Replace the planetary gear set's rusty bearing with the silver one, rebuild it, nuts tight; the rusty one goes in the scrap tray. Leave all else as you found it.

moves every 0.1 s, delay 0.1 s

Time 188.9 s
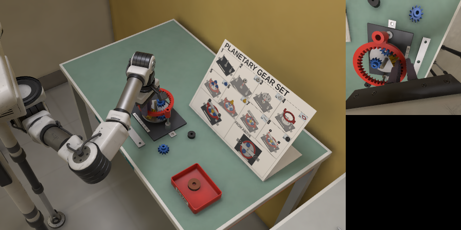C549 R481751464500600500449500414016e450706382

R500505500
R500505500
R500505500
R500505500
R500505500
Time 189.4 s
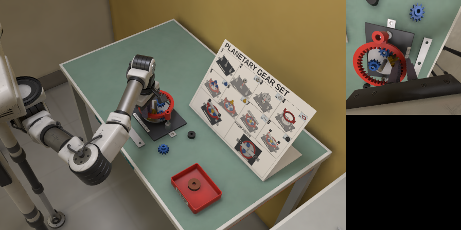C549 R482754464500600500449500414016e450707381

R500505500
R500505500
R500505500
R500506500
R500507501
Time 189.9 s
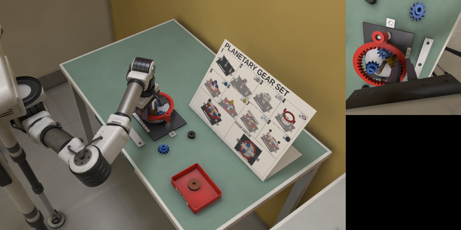C549 R481756464500600500449500414016e450708381

R501509501
R500500500
R500500500500500500500
hold
hold
